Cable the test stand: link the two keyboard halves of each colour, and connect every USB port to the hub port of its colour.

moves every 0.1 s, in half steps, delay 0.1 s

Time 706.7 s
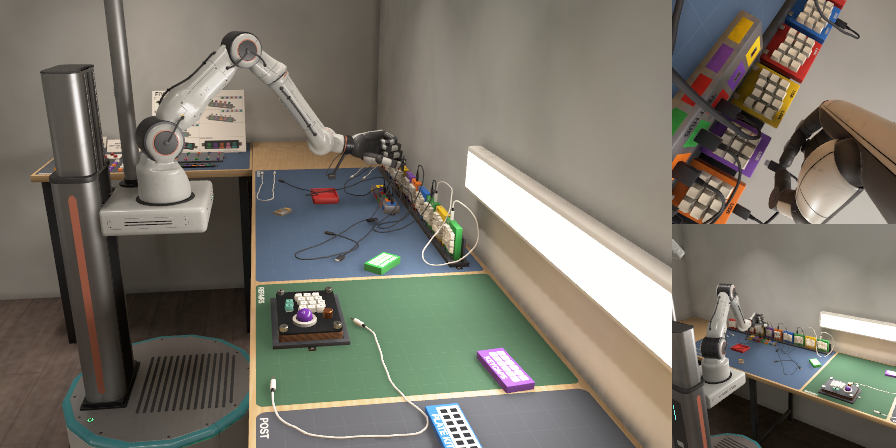C521 R558632743586520453547504588000t525552655i527578656m510564589r486561579l469559572e428536707

R500498498i500496499l501500500
hold
hold
hold
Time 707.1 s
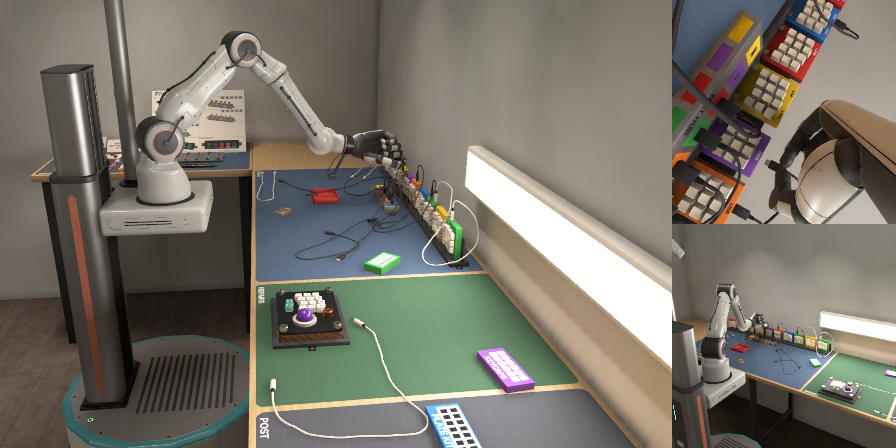C521 R558632743587520454546504589000t525553654i526578656m510564589r486562579l469560572e428535707

R508498499502506500500t502510494i501494498r500500501
R520498502504512498500t503515492i502490496m500500501l501500501
R525498503504514498500t503517490i502488494
R523500503502512500500t504520488i503485493
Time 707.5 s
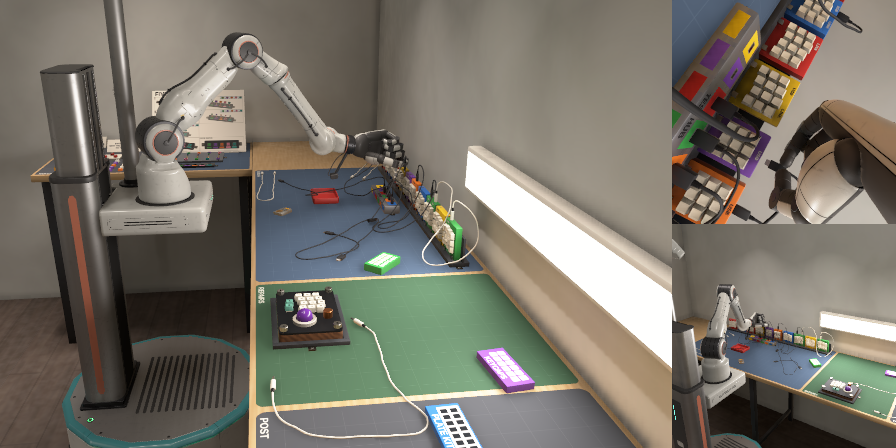C521 R560632743585520451550503587000t525553655i526578656m510564589r486562580l469559572e429537708

R518500502502506500500t504523486i503483491
R512502501t504526484i503480489
R506498499t504526483m500500499r499500499
Rt504522486i501485492m500500497r499501497l500501498
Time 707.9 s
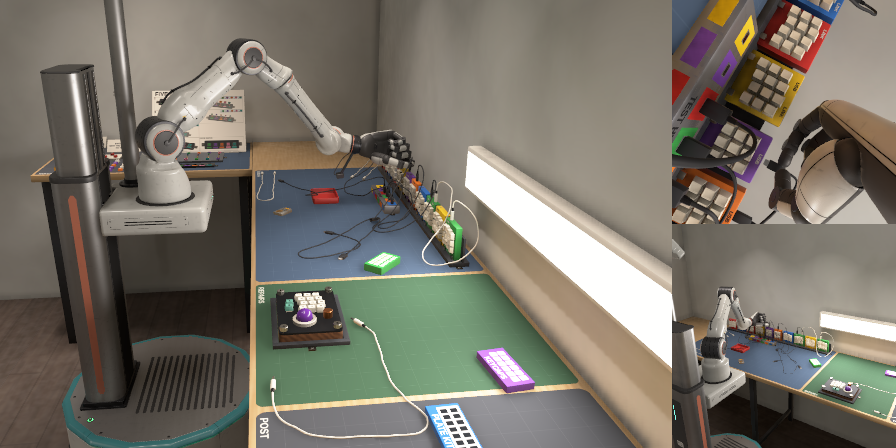C521 R565633743582521446555501584000t524553655i528577656m510564590r486562580l469560572e431541710

Rt505518489i502489495m500501497
Rt505516490i502491496m500500499r500500499l500500499
Rt504516490m500500501l500499501
hold
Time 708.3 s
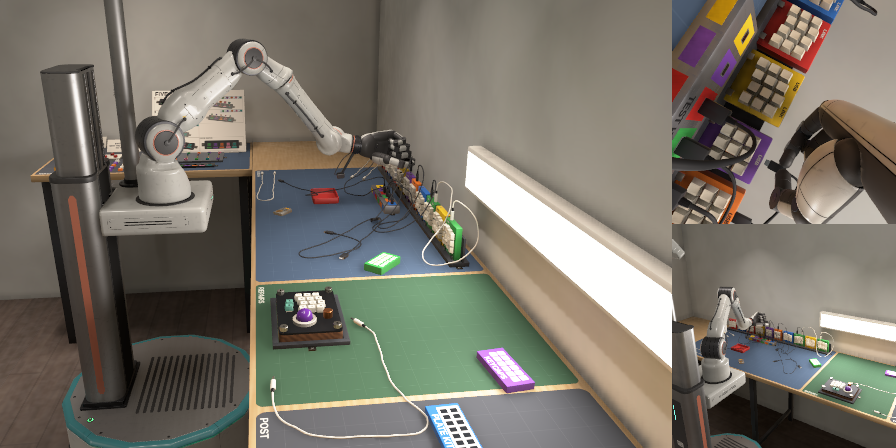C521 R565633743582521446555501584000t524552655i527577656m510565587r485562578l468560571e431541710

R500498496
hold
R498498496
hold
